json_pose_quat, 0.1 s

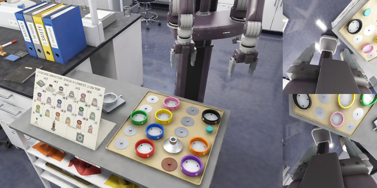R 344 -230 249, 0 0 -100, 0 -100 0, 94. L 449 35 232, 0 0 -100, 0 -100 0, 94. Base. Camera 1349 -529 877, -78 6 -62, 11 99 -4
{"right": {"position": [0.344, -0.230, 0.249], "rotation": [0.000, -1.000, 0.000, 0.001], "gripper": 0.094}, "left": {"position": [0.449, 0.035, 0.232], "rotation": [0.000, -1.000, 0.000, 0.001], "gripper": 0.094}, "base": [0.000, 0.000, 0.000]}

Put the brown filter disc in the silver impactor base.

{"right": {"position": [0.345, -0.230, 0.249], "rotation": [0.000, -1.000, 0.000, 0.000]}, "left": {"position": [0.450, 0.035, 0.232]}, "base": [0.003, -0.027, 0.114]}
